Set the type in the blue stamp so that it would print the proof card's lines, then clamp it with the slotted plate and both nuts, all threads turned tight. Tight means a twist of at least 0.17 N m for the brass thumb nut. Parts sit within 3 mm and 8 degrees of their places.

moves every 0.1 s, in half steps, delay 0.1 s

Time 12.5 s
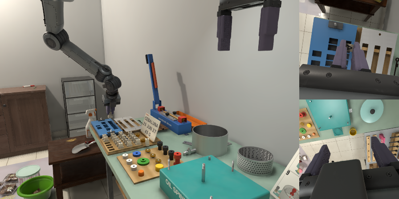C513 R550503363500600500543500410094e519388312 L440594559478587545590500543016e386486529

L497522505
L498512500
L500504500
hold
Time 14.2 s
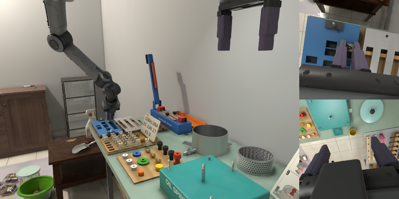C513 R550503363500600500543500410094e519388312 L439602560478587545590500543018e391488528

hold
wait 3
L500486500
L502470498
L506470489
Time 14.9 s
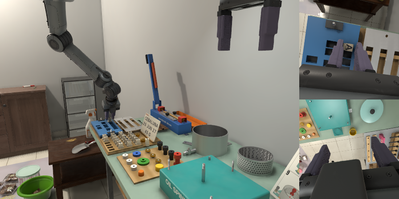C513 R550503363500600500543500410094e519388312 L439601560478587545590500543027e390487528

L511478473
L524486448
L535490425
L539496414
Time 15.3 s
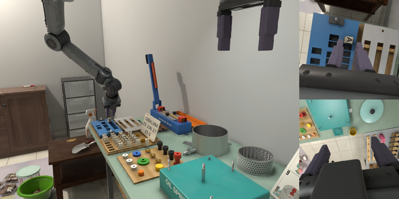C513 R550503363500600500543500410094e519388312 L443595552478587545590500543027e388488526

L539500416
L540500418
L540500418
L539500416
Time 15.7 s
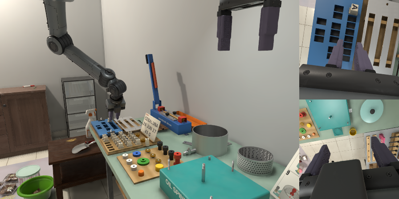C513 R550503363500600500543500410094e519388312 L451595535478587545590500543027e393492523

L539500416
L539500416
L540500418
L538500416
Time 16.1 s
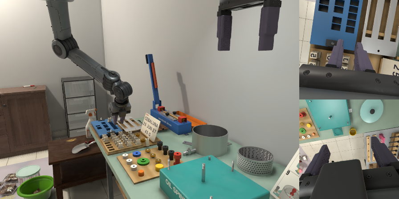C513 R550503363500600500543500410094e519388312 L460595516478587545590500543027e401497517

L538502418
L534514427
L528526441
L518528461
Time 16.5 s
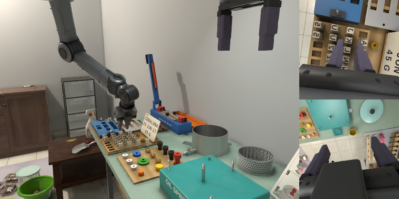C513 R550503363500600500543500410094e519388312 L468596499478586545590500543027e411501509

L510520479
L503510493
hold
hold
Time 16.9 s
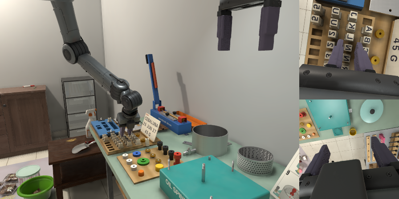C513 R550503363500600500543500410094e519388312 L470601493478586545590500543027e417502504

L500512500
L500522500
L500522500
L500516502
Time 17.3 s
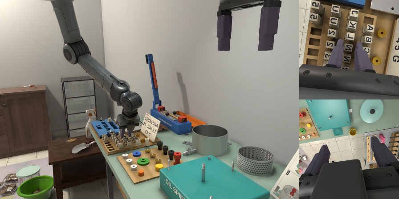C513 R550503363500600500543500410094e519388312 L470604493478586545590500543027e419502503

hold
hold
L500500498500502498483
hold
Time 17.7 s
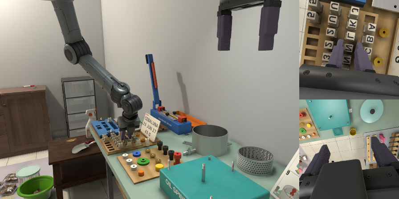C513 R550503363500600500543500410094e519388312 L471605493478586545590500543027e419502502

L500500500500500500500
hold
L500500500
hold
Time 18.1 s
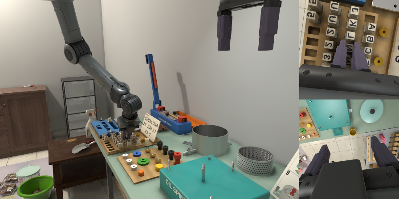C513 R550503363500600500543500410094e519388312 L470605493479587545591500542016e419502503

L500498500
L500488500
L500476500
L498462502
L499452504
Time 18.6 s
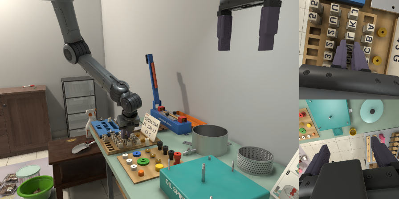C513 R550503363500600500543500410094e519388312 L470602493479587545591500542016e417502504

L493452514
L486460530
L473476557
L462490580
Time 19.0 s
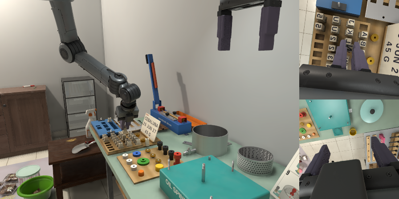C513 R550503363500600500543500410094e519388312 L469592496479587545591500542016e411501509

L458496591
L458498591
L459500588
L457502589
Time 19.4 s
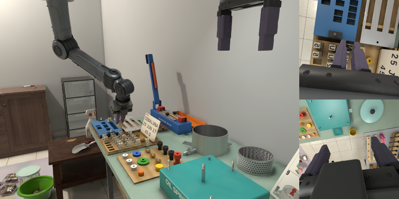C513 R550503363500600500543500410094e519388312 L459591518479587545591500542016e397495519

L457500589
L458500591
L459500588
L459502586e468480513
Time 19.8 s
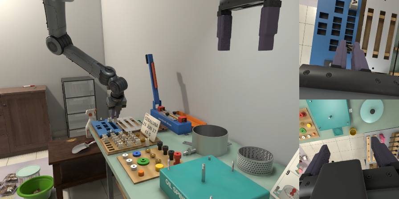C513 R550503363500600500543500410094e519388312 L451591535479587545591500542016e390491523

L463506577e476484511
L469512564
L481522545
L489530525
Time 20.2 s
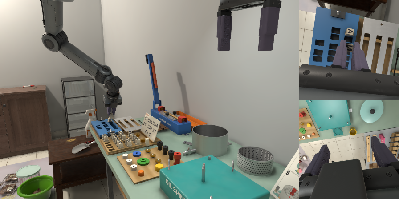C513 R550503363500600500543500410094e519388312 L443593552479587545591500542016e385487526

L496530511
L499522504
L500512502
hold
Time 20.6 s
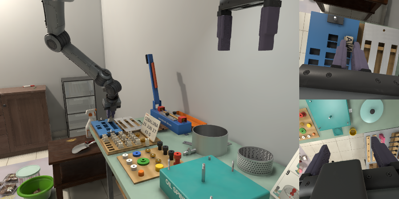C513 R550503363500600500543500410094e519388312 L441599556479587545591500542016e388488527

hold
hold
L498502500
L500506498
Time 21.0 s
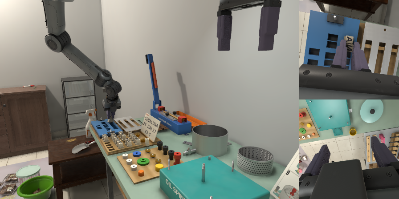C513 R550503363500600500543500410094e519388312 L441599556479587545591500542016e389488527

L500508498
L500510500
L500510500
L500508500
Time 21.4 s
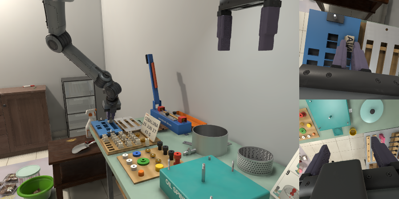C513 R550503363500600500543500410094e519388312 L441601556479587545591500542016e390489526

L500506500
hold
L500502500500500500511
hold
hold
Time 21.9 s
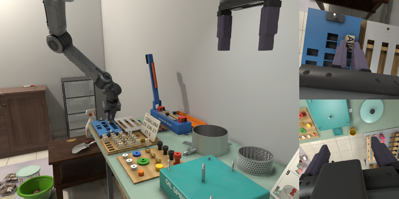C513 R550503363500600500543500410094e519388312 L441602556479587545591500542016e391489526

hold
hold
hold
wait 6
L500484500
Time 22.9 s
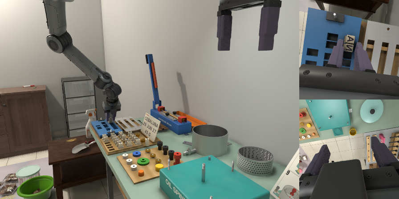C513 R550503363500600500543500410094e519388312 L441602556479587545591500542027e391489526

L502470498
L501470487
L506476472
L513486446
